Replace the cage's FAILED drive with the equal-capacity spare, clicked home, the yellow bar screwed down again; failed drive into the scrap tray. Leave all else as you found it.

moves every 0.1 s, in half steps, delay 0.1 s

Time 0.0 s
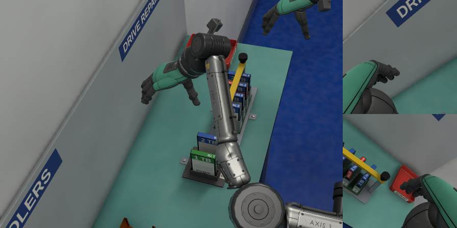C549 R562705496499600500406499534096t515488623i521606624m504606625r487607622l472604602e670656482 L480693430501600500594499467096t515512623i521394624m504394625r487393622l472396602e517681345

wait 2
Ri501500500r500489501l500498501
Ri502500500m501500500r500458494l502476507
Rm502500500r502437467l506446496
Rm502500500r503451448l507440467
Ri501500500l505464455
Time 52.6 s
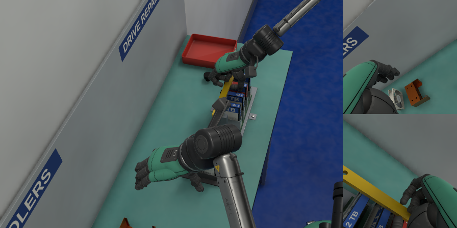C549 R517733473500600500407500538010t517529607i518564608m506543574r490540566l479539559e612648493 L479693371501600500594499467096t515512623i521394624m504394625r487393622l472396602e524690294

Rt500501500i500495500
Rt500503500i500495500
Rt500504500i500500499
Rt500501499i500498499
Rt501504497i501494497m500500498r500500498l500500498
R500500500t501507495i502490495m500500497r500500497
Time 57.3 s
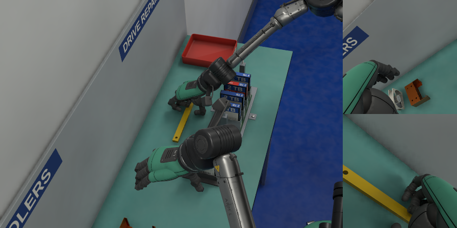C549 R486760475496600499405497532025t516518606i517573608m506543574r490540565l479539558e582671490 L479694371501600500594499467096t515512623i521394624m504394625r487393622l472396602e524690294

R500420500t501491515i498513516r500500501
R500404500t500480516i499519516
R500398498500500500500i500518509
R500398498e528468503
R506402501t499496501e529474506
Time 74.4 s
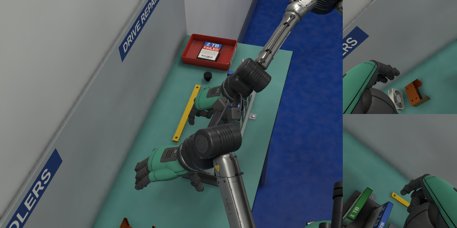C549 R501721429500600500406500535057t515497624i515596626m506543574r490540566l478539560e580664486 L479693371501600500594499467096t515512623i521394624m504394625r487393622l472396602e524690294

R500506500
R500516500
R500532500
R500542500e493528507
R500548500e491532506
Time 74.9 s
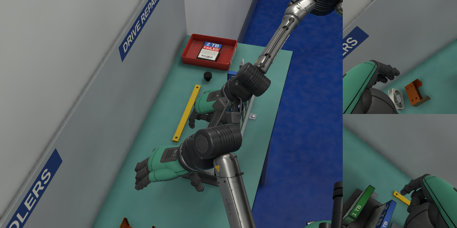C549 R501727429500600500406500535057t515497624i515596626m506543574r490540566l478539560e579667486 L479693371501600500594499467096t515512623i521394624m504394625r487393622l472396602e524690294

R502548500e493530505
R502538500e493526503
R500524500t500503500i500499500
R500512500t500505500i500497500
R500506498t500505500i500497500
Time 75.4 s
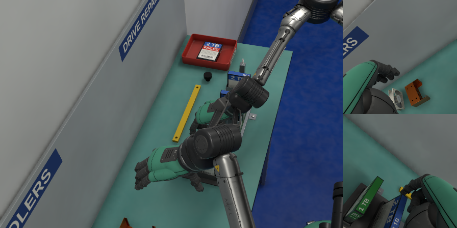C549 R501735429500600500406500535055t515499624i515595626m506543574r490540566l478539560e578673487 L479693371501600500594499467096t515512623i521394624m504394625r487393622l472396602e524690294

Rt500504498i500497500
Rt500505495i500497499
Rt500505493i500497498
Rt500504494i500496495
Rt500500502i500496495
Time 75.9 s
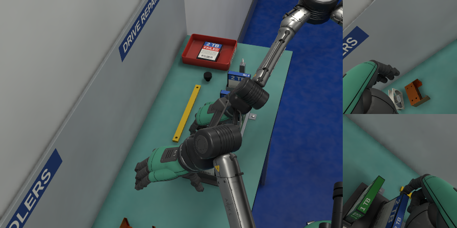C549 R501736429500600500406500535044t515507619i515590624m506543574r490540566l478539560e577673487 L479693371501600500594499467096t515512623i521394624m504394625r487393622l472396602e524690294

Rt500506501i500493502m500500499l501501499
Rt500513499i501488504m500500497r500500497l501500497
R502500500t500517496i501483502l501500497
Rt500513497i501480500m500500497r500500497l501500497
R500494502m500500497r500500497l501500497
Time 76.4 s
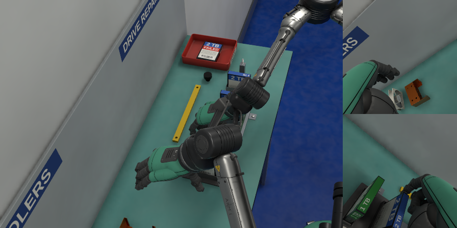C549 R501735429500600500406500535040t516512620i515591624m506543571r490540563l479539557e577673487 L479693371501600500594499467096t515512623i521394624m504394625r487393622l472396602e524690294

R500484502t500510497i502480500m500500497r500500497
R500464502m500500497r500500497l500500498
R500442500
R500414498t498508497m500500497r500501497l500501498
R500398500
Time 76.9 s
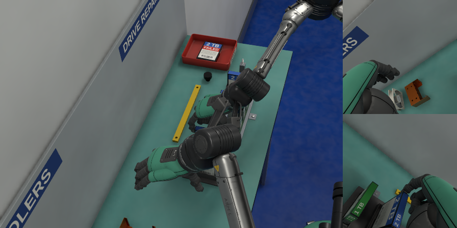C549 R501724429500600500406500535039t517513620i516592625m506543566r490540559l479539553e579667487 L479693371501600500594499467096t515512623i521394624m504394625r487393622l472396602e524690294

R498388500m500500497l500501498
R501394504e513470496
R513420527m500501498r500501499l500501499e531472510
R526450554e552478528
R538474579e567498545
